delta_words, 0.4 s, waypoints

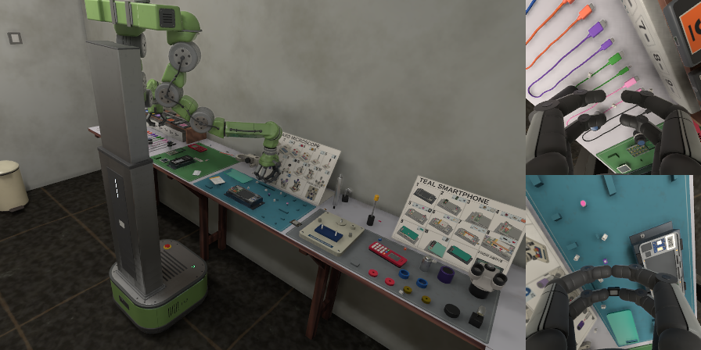R 72 721 1379, -1 100 0, -86 0 -52, 0, tips 18 -8 130, 18 5 130, -18 15 131, -18 -14 131. L -638 706 2027, 0 100 0, 97 0 24, 18, tips 19 17 131, 18 -17 130, -18 -17 130, -18 17 131. Base. Camera 807, 3 45 89, 100 -7 0

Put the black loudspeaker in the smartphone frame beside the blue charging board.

R left 12 down 10 near 34 ccw 6t500501499i500497499m500496498r500504498 L left 1 down 1 away 1 tipaway 0 open 1t500501499i500500500m500501500r500500500
